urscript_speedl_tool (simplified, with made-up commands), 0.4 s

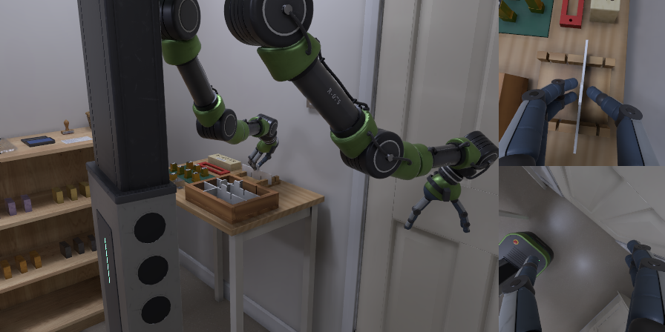R 510 522 1096, 6 99 15, 99 -4 -13, 126, tips 0 -75 146, 12 74 147, -12 74 147. L 30 563 1767, -37 86 34, 74 6 66, 13, tips 0 16 145, 12 -14 146, -12 -14 146. Base. Camera 639, 0 31 95, 100 0 0

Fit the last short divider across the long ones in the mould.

right: speedl(in_tool([0.000, 0.000, 0.000, 0.00, 0.00, 0.00]), a=5)
right: rq_move(0)
right: set_thumb([0.000, 0.000, 0.000])
right: set_index([0.000, 0.000, 0.000])
right: set_middle([0.000, 0.000, 0.000])
left: speedl(in_tool([0.000, 0.000, 0.000, 0.00, 0.00, 0.00]), a=5)
left: rq_move(248)
left: set_thumb([0.000, -0.012, 0.000])
left: set_index([0.000, 0.010, 0.000])
left: set_middle([0.000, 0.010, 0.000])
set_base([0.000, 0.000, 0.000])
